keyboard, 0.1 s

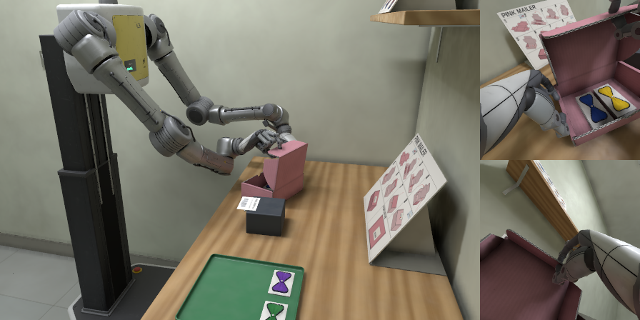R 133 435 1260, 73 35 -59, 27 -94 -22, 0, tips 19 45 121, 22 61 123, 7 48 68, -11 47 60. L 185 562 1406, -22 94 -28, -78 0 63, 18, tips 16 -27 119, 18 -74 120, 7 -47 78, -11 -43 70. Base. Camera 1430, 0 35 94, 100 1 0

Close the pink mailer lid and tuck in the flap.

R> r1 w1 j1 thumb 0 -2 1 index -1 3 1 L> z6
